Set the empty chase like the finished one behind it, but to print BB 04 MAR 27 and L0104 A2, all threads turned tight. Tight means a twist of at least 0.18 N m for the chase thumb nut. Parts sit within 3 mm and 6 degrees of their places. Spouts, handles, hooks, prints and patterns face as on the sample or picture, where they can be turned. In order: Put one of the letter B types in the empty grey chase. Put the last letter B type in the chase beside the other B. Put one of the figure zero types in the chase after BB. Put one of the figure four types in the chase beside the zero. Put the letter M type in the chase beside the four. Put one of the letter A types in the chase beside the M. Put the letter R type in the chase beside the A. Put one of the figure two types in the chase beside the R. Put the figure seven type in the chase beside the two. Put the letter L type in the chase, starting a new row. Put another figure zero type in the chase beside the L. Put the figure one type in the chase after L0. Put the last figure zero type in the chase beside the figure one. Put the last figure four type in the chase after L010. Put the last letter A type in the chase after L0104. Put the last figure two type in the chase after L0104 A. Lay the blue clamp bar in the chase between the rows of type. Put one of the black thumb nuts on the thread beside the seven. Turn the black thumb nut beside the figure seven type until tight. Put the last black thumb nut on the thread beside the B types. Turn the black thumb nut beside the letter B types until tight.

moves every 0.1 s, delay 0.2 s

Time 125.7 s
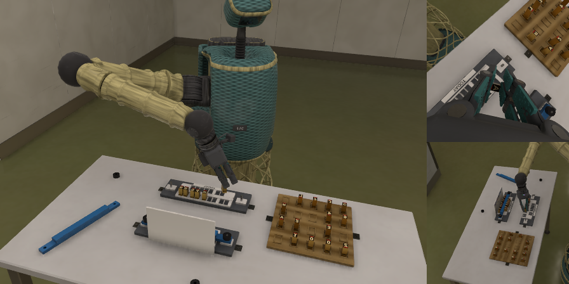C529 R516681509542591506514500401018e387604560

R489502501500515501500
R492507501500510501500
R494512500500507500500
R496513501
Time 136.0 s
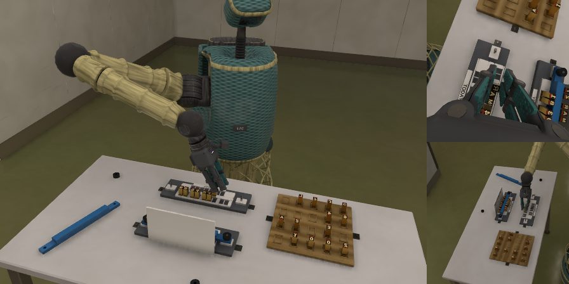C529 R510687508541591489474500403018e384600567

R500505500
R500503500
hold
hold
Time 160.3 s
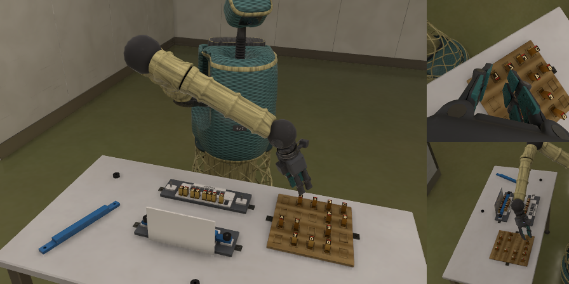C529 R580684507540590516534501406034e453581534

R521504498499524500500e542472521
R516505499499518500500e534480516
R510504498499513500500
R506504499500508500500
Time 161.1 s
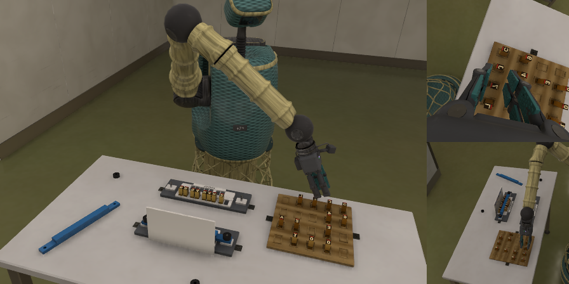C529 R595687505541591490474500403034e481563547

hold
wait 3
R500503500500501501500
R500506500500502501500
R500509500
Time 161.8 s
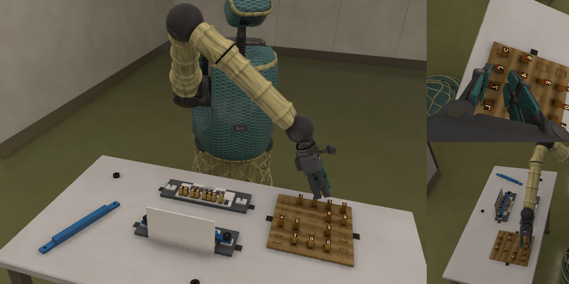C529 R595687504541591489474500403034e481562547

R500510500
R500510500
R500509500
R500506500
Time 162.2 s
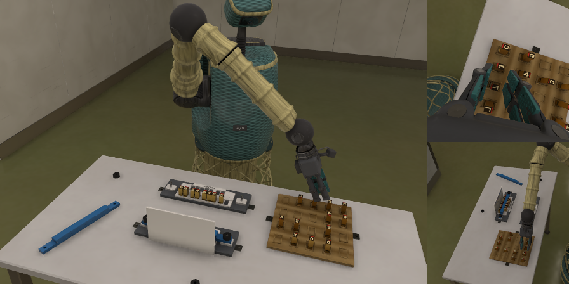C529 R595691504540591489473500404034e484563547

R500504500
hold
hold
R500500500500500500466
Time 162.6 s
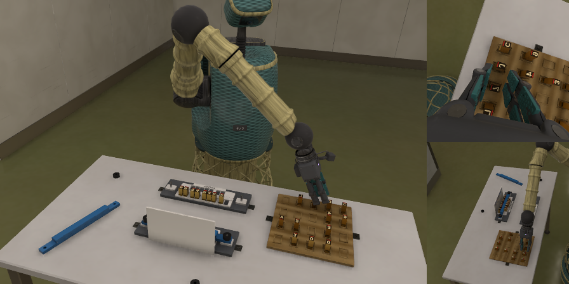C529 R595693504540591489473500404034e485564546

hold
hold
hold
hold
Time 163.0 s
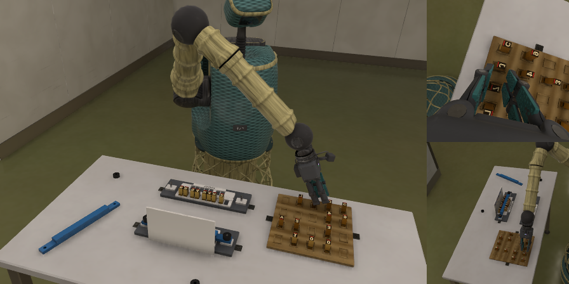C529 R595694504540591489473500404020e485564545

hold
R500492501
R500484501
R500475501e489491509
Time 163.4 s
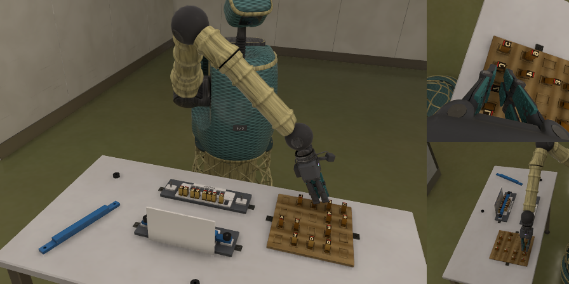C529 R595694504540591489473500404018e485564545

R499470500e487490510
R494476500
R488487500
R480497500
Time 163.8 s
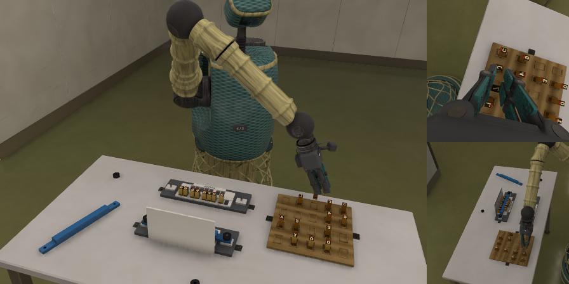C529 R595683504540591488472500404018e481561549

R472499500
R462499501
R453499500e458497508
R445500500500499500500e451499510
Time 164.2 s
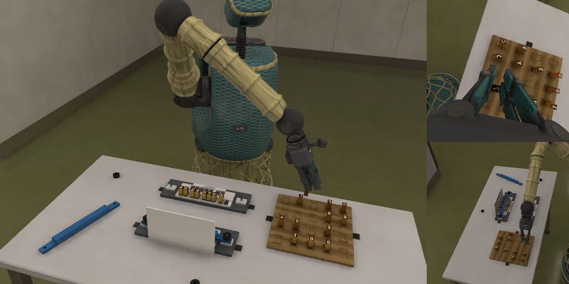C529 R585681504540591488473500404018e472559550

R441500500e445502511
R437500500e440505513
R435500500e439507516
R439500501e442510517
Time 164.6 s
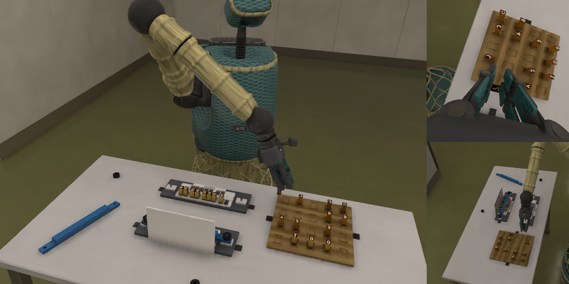C529 R561681505541590488473500404018e451559554

R444500500e446511518
R452500500e455511517
R460500500500499501500e462510515
R470501500e473508512
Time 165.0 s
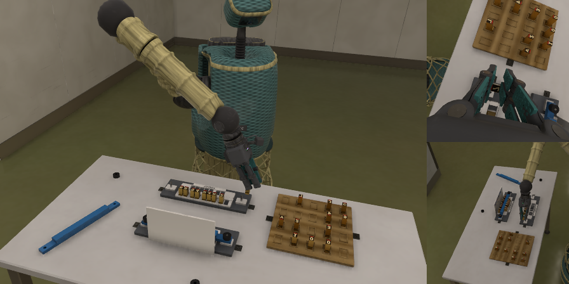C529 R535681505541590489473500404018e426563562

R479502500
R487507500
R492511499
R495513499
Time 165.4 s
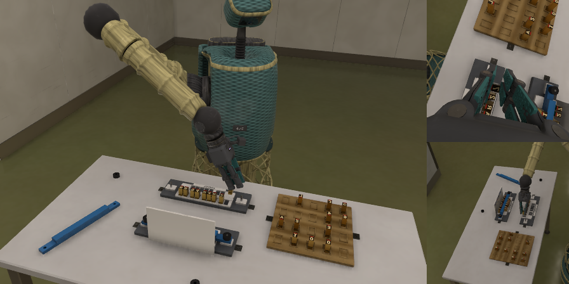C529 R523682505541591489474500403018e412567567

R498512500
R499511501
R500510501
R500508500
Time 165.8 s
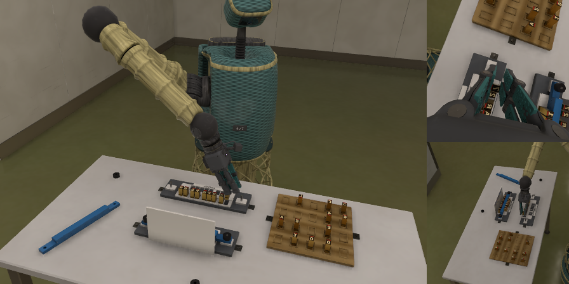C529 R521687505541591489474500403018e411569566

R500505500
R500502500
hold
hold
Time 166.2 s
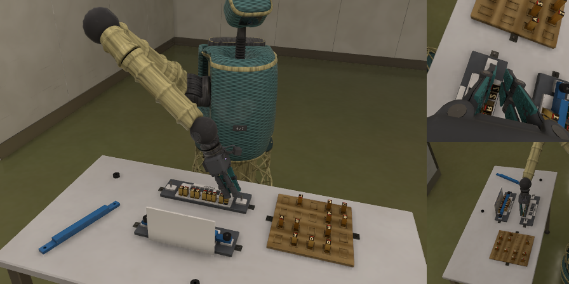C529 R521690505541591489474500403018e412570564

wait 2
R500502501500501500500
R499504501500502500500
R500504500500502500500
R500503500
R500504500
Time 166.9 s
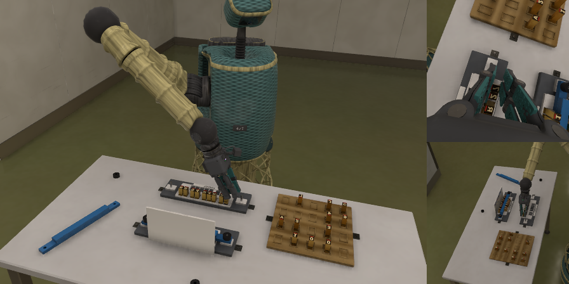C529 R521692505541591489473500404018e413569564

R500504500e504499498
R501504499e504499498
R501502499e502500499
Re501500499
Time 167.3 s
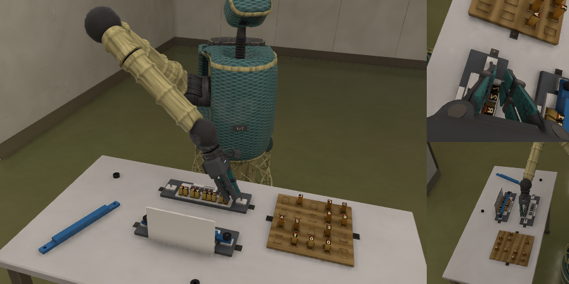C529 R520693505540591488472500404018e414569564

hold
hold
hold
R500502500500500500513
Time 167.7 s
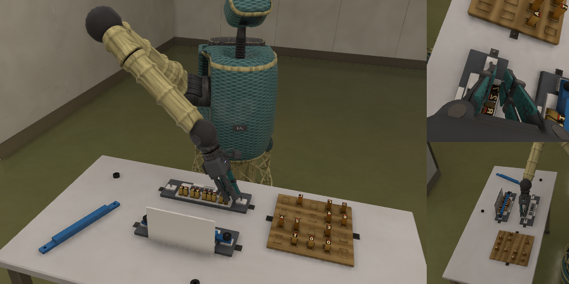C529 R520693505540591488472500404018e415569564

hold
hold
hold
R501496500
R501490500
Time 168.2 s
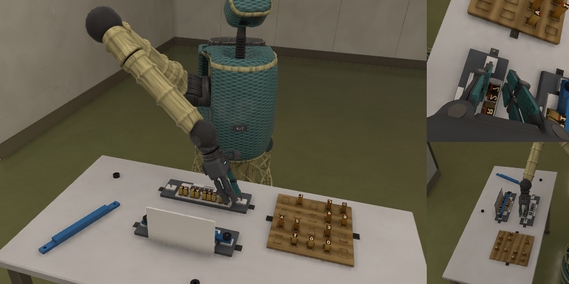C529 R520694505540591488472500404031e415569563

R501482500
R503475501500502500500
R508477501500506500500
R515487500500510500500
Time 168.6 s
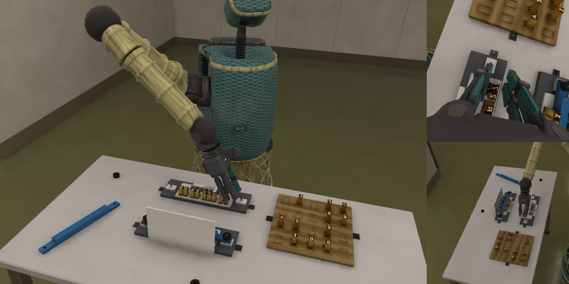C529 R521690505540591488472500404031e413568565

R524496499500516500500
R532499499500522500500e566462506
R536499500500525500500e575463507
R535500501500526500500e580466511
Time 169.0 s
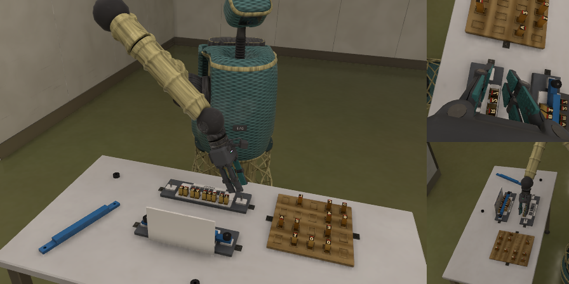C529 R526684505538591482458500409031e424558569

R533500500500525500500e583469516
R534500501500525500503e584475519
R535499501500526499500e583481522
R536500501500527499500e578489521
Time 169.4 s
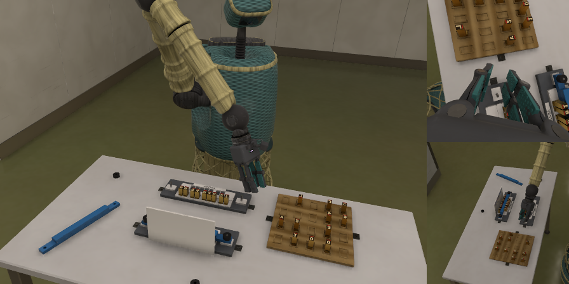C529 R541684505529591470427500431031e458544573

R536500501500528500500e569496517
R540500501500531500500e563502512
R545500502500534500500e560508507
R543503503500532500500e548512498
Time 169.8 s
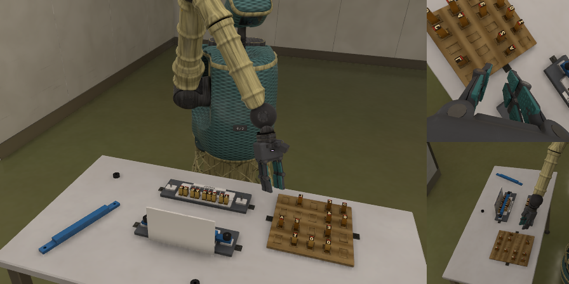C529 R557683505515591461406500465034e491539581

R536505503500527500500e533514489
R525505502500520499500e519513485
R516505502500514499500e509511485
R511504501500509500500e503509487
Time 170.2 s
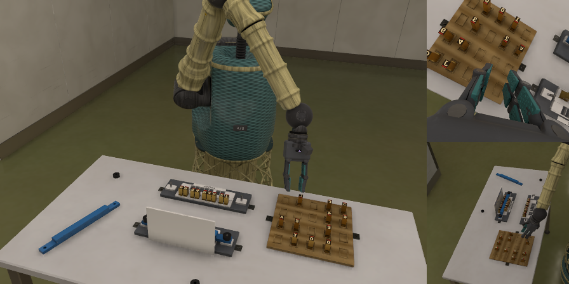C529 R574684505495591458401499510034e511543580

R506504500500505500500e500507489
R503503500e496504490
Re494503491
hold
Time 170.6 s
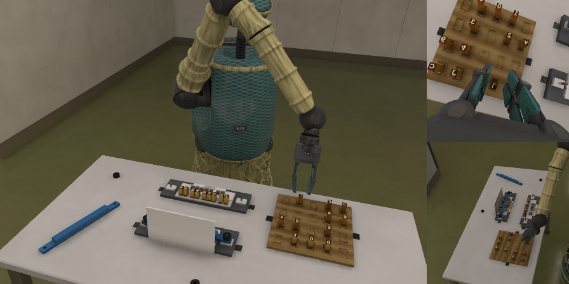C529 R580686506489591460403499526034e514548574

R500500500e497501498
Re499501499
hold
hold
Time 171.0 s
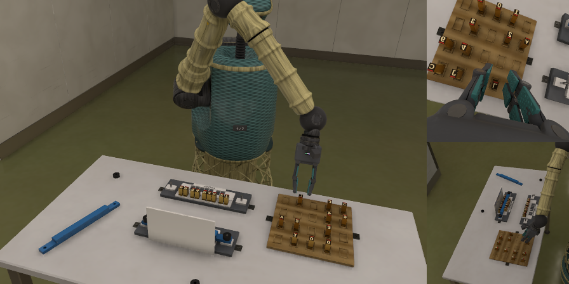C529 R580687506489591460403500526034e512548572

R499503499500501500494e498502495
R499506499500502500500e497505490
R499509499e497507488
R500510499e498507489
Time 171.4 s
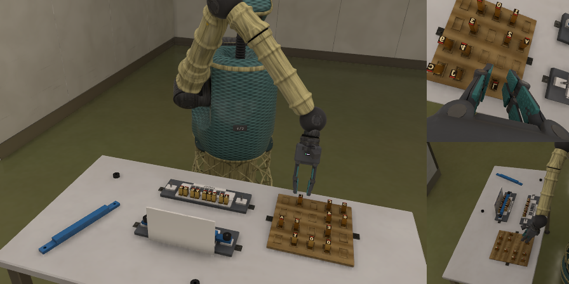C529 R580688506488591460404500527028e512549571

R500509500e501506492
R500508501e503504496
R500506501e504502499
R500504500e503501499
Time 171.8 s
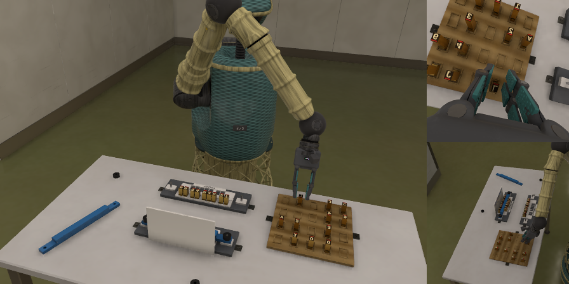C529 R580692505488591460404500527028e511552566

R500502500e501501499
hold
hold
R500499500499500500472
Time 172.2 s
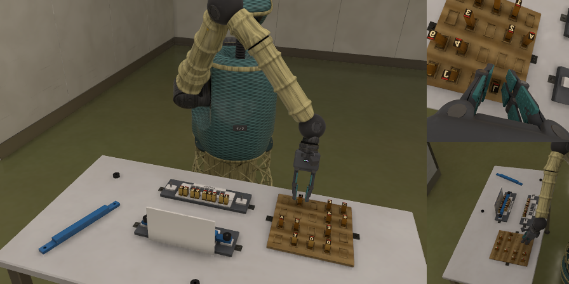C529 R580694505488591460404500527028e512552566

hold
R500500500500500500500
R500500500
hold
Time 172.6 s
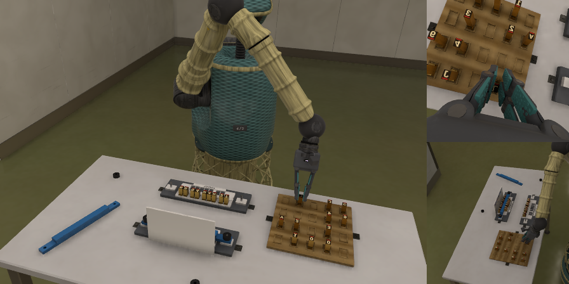C529 R580693506488590459404500527013e513552566

hold
R500493500
R500485500
R500475500
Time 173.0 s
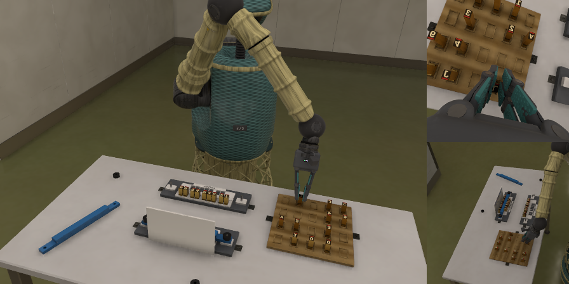C529 R580693506488591459404500528013e513552566

R499470501500499500500
R496477501500496500500
R493488502500492500500
R488496502500486500500
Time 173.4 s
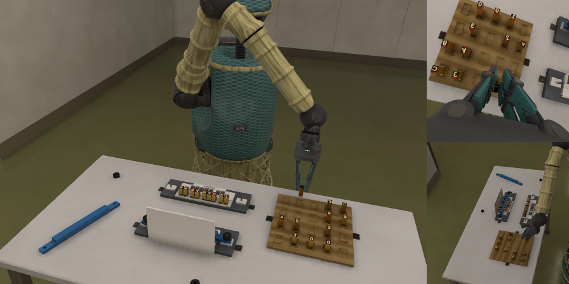C529 R579683506489591459403500526013e506549568

R483499503500481500500
R475500504500474500500
R470499506500469500500
R468499507500466500500e430505489
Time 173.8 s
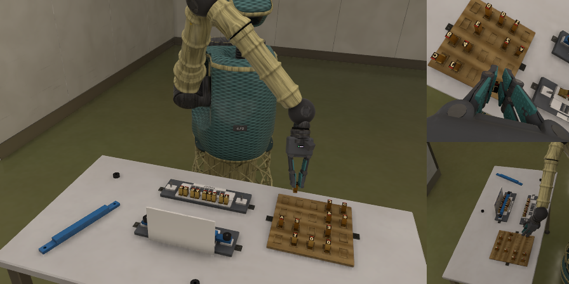C529 R573681507499590457400500503013e495547568

R467500508500464500500e429508492
R468500508500465500500e426515490
R470500508500467500500e422525486
R470500508501468501500
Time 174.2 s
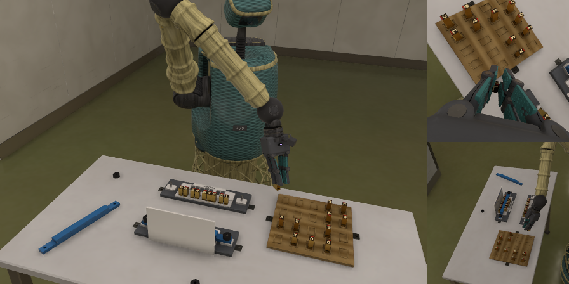C529 R560681510520590462412500453013e467548565

R470500508501469501500
R470500508500469500500
R470500508500469500500
R469500509500469501500
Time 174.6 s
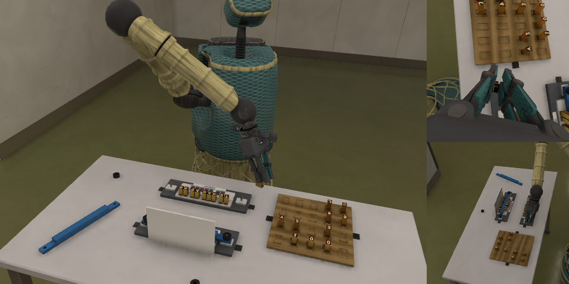C529 R547681514535591476443500418013e433562559

R469500509500468501500
R469500509500467500500
R466500510501466500500
R463500511501464501500
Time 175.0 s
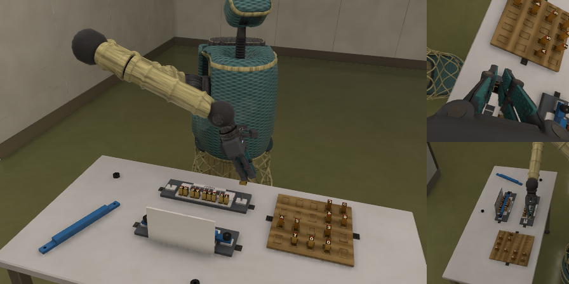C529 R533681518542590494487499401013e403585557

R460500511500462501500
R457500512500459501500
R455500512500457501500
R456500511500458502500
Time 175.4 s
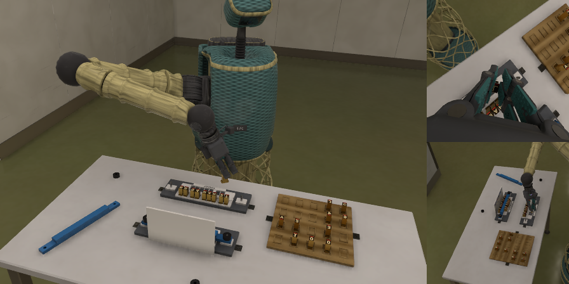C529 R516681523540590516540499408013e386605560

R459499509501462502500e494505505
R465499508501467502500e497499504
R472499506500473502500
R479500504500480502500
